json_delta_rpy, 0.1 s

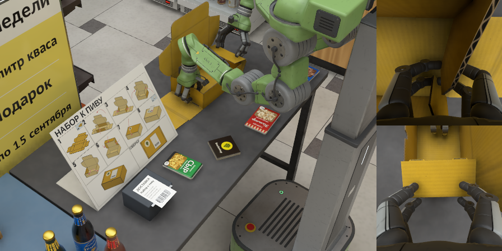R 500 -139 93, 0 52 -86, 100 -1 0, 80, tips 18 -48 146, 18 48 147, -18 48 147, -18 -48 146. L 507 117 -3, 2 0 -100, 1 100 0, 0, tips 19 12 127, 18 -2 127, -18 -13 128, -18 2 128. Base. Camera -438 1264 1298, 46 -55 -70, -77 -64 0

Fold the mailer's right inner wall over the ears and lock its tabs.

{"right": {"position": {"x": 0.3, "y": 5.1, "z": -0.3}, "grip": 0.64, "ring": {"ring_x": 0.0, "ring_y": -0.2, "ring_z": 1.0}}}
